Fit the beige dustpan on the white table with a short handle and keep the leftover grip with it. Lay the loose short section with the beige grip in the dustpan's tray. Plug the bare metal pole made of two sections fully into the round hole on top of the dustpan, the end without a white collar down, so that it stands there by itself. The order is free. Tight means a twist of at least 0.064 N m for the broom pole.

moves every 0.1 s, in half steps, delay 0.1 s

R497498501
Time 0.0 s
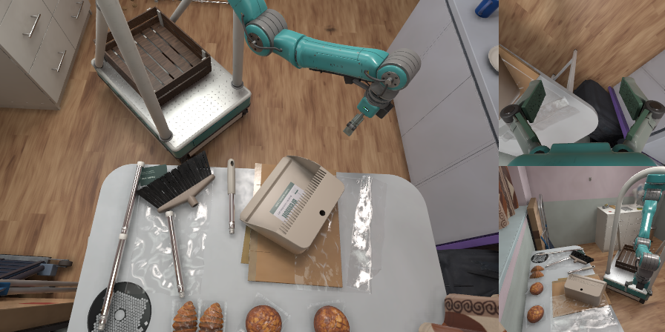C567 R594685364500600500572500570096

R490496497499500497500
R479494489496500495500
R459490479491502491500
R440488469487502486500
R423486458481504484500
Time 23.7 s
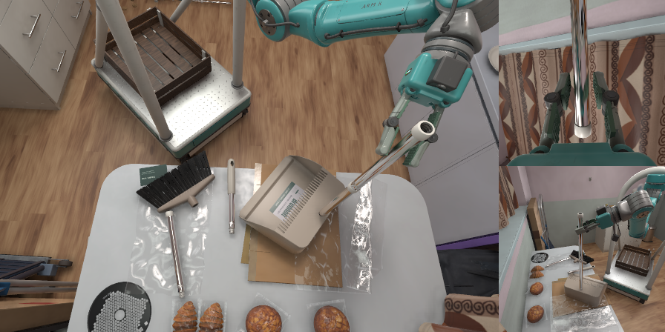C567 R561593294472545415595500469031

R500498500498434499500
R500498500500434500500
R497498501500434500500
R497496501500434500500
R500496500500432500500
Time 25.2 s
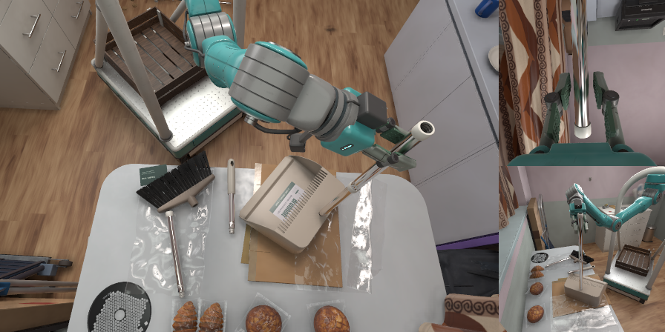C567 R562593294590544499502500600031

R498496504500460500500
R498498504500468500469
R497496505500482500500
hold
R499498502
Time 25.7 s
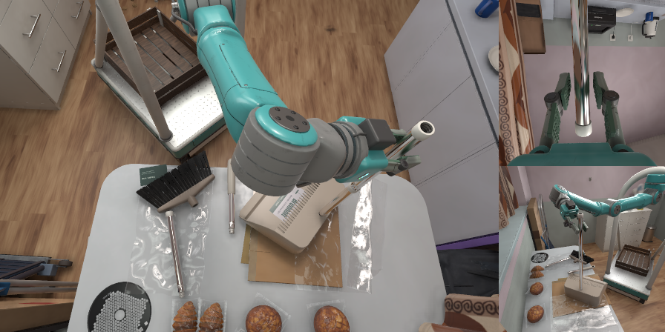C567 R561593294587543525472500596031

hold
hold
hold
hold
R498498504499502502500
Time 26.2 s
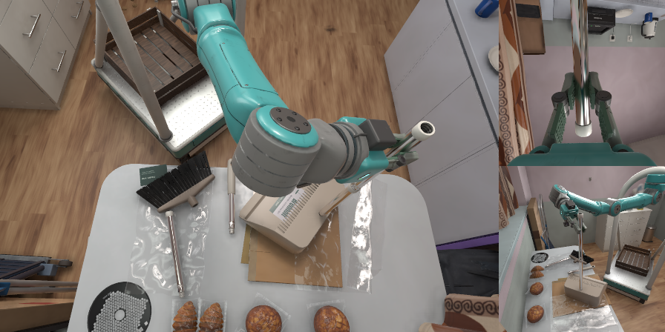C567 R562593294587543525473500596017

R498500504500512500500
R498500504498526499500
R498502504498538499500
R501502503500546500500
R501502503500550500500
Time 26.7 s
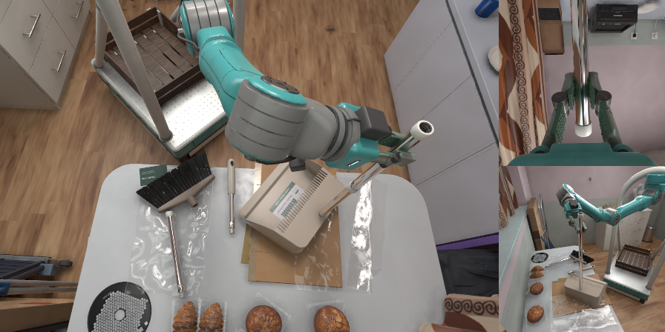C567 R561593294590544500499500600017

R501502503500552500500
R501502503500552500500
R501502503500552500500
R499502502500552500500
R502502501500552500500
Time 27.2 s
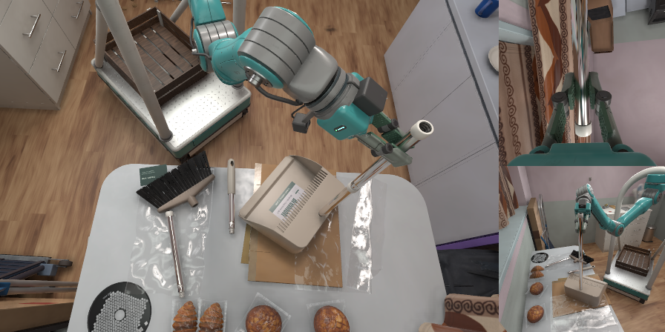C567 R561592294580543458546500589017

R502502501501552498500
R501502503500552500500
R499502502500552500500
R499502502501552498500
R499502502501552498500
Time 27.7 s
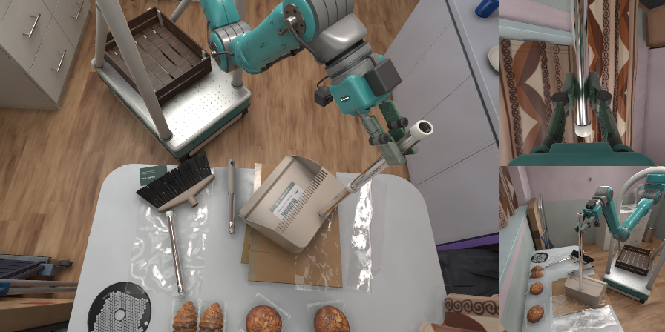C567 R561593294552543426582500557017

R501502503500554500500
R502502501500554500500
R501502503500552500500
R499500502501552498500
R499502502501554498500
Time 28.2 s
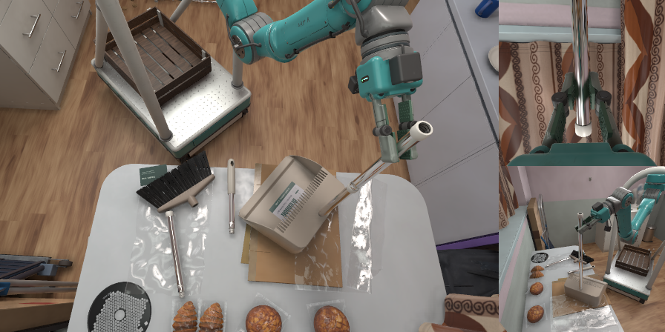C567 R561593294511543411599500512017

R501502503500554500500
R501502503500552500500
R499500502501552498500
R498500504501552498500
R498500504501552498500
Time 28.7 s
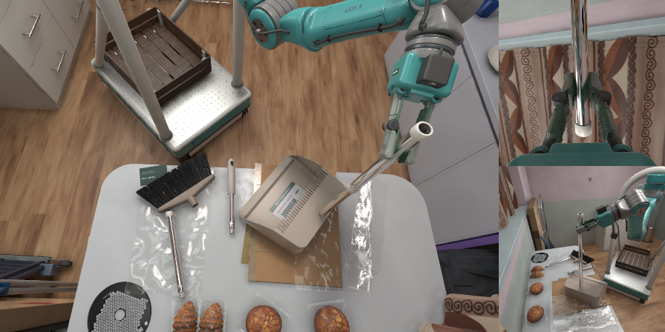C567 R561593293467543416593499463017

R501500503501550498500
R499500502501542498500
R498500504501532498514
R498500504501518498500
R500500504
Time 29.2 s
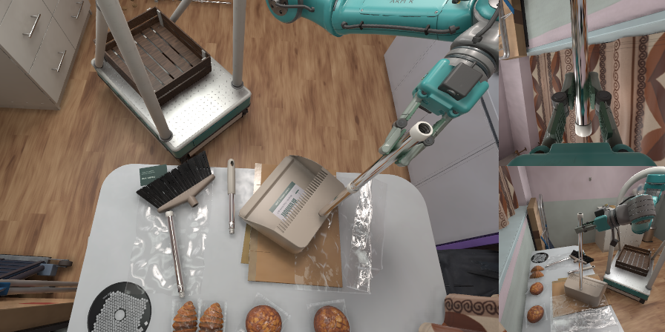C567 R561593294441543432575499434017

hold
hold
hold
hold
hold
R498494499500484500500
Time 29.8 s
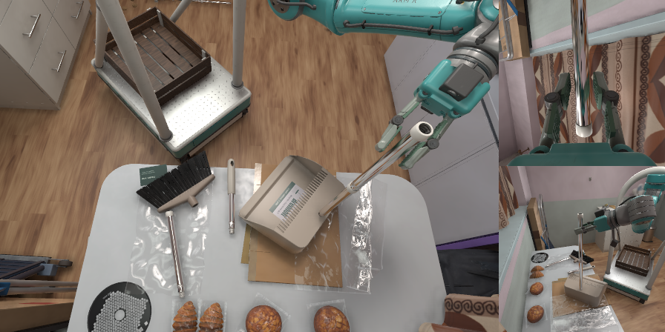C567 R561593294441544432575499434031

R498492499502466501500
R498496499501450503500
R497496501499438502500
R497498501498434499500
R497496501498436499500
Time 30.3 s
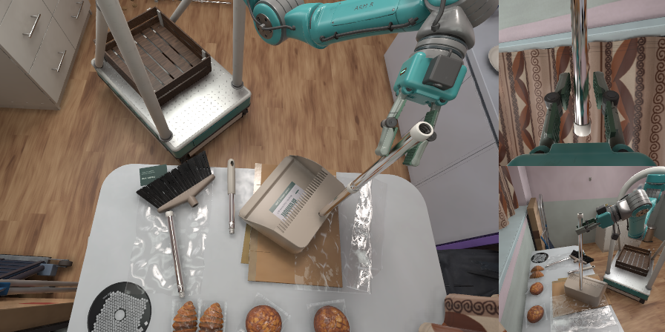C567 R561593293479544413597500477031

R500498500500436500500
R500498500500434500500
R498498499500434500500
R499498502500434500500
R499496502501432498500
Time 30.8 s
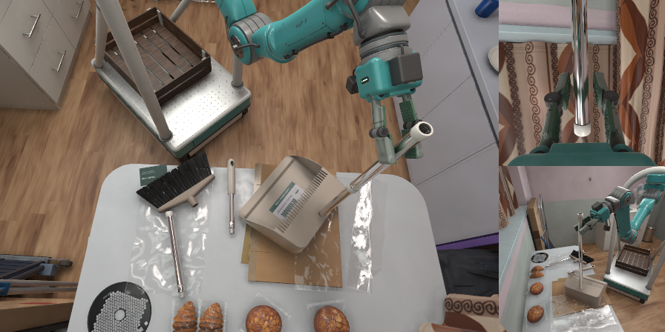C567 R561593294533544417593501537031

R499498502501432498500
R498498499501432498500
R500500500503432499500
R497498501502434501500
R497496501500434500500
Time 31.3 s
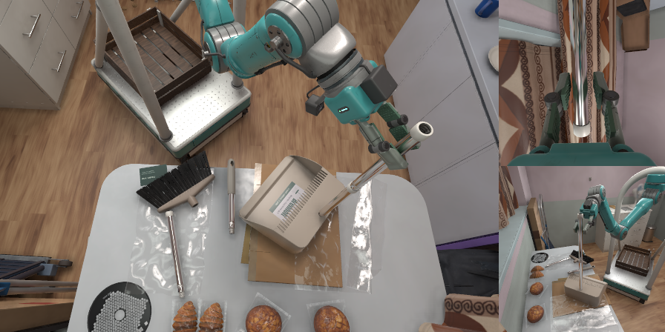C567 R562593294576544452553501585031

R499498502503432499500
R498500504503432499500
R496498503502438501500
R497496501502442501500
R498496504500450500500
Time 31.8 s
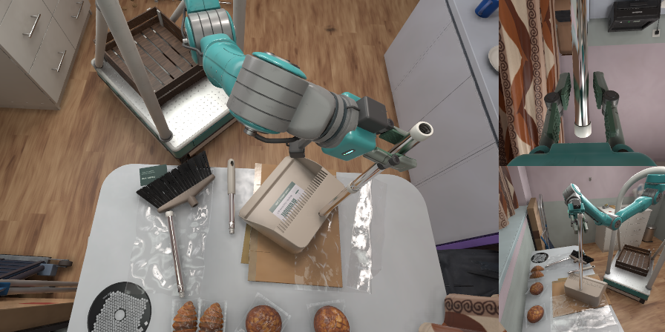C567 R562593294590544504495500600031

R498496504500460500500
R498496504500470500469
hold
hold
R498500504499500502500
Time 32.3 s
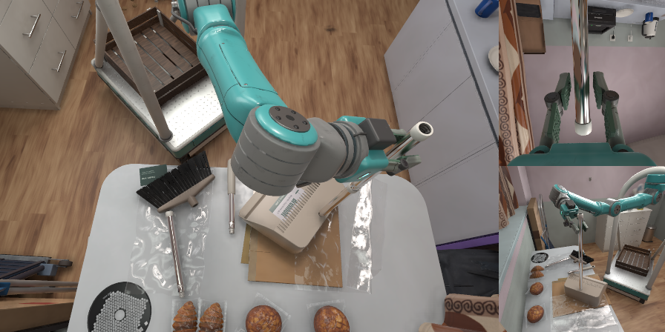C567 R561592294587544524473500596020

hold
hold
R499498502500504500500
R499500502500516500500
R498500504498528499500
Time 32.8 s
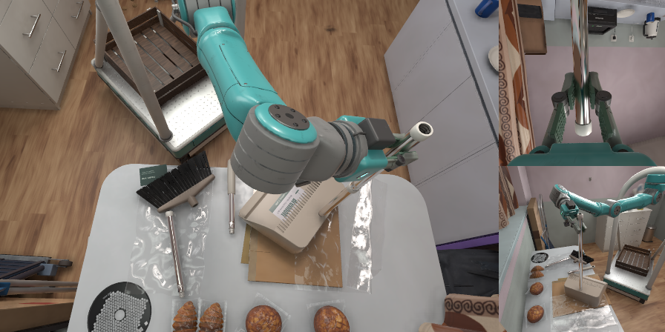C567 R561592294588544520478500597017

R498502504498540499500
R501502503500548500500
R501502503500550500500
R501502503500552500500
R501502503500552500500
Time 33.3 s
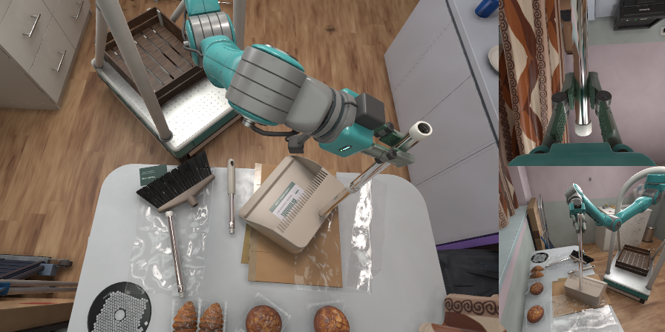C567 R561593294588544481521500598017

R501502503500552500500
R501502503501552498500
R499500502501552498500
R501502503500552500500
R501502503500552500500
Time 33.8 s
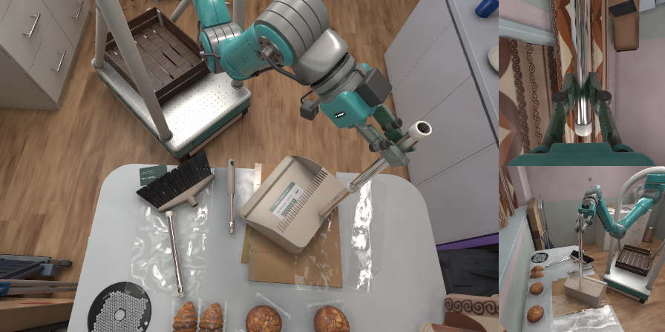C567 R561593294569543442564500577017

R499500502500552500500
R499502502501552498500
R499502502501552498500
R501500503500552500500
R501500503500552500500
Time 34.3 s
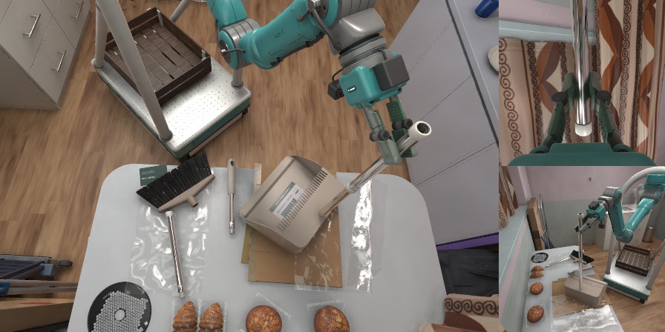C567 R561593293535543417592500538017

R501502503501554498500
R498502504501554498500
R498500504500552500500
R499500502501552498500
R501500503501552498500
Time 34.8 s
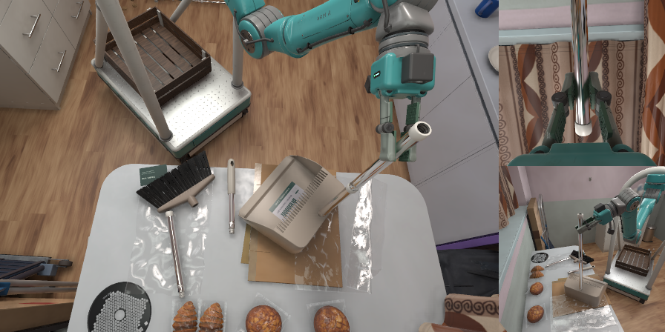C567 R561593293492543410600499490017

R500500504501552498500
R500500504501552498500
R498500504501552498500
R500500504501550498500
R500500504501542498500
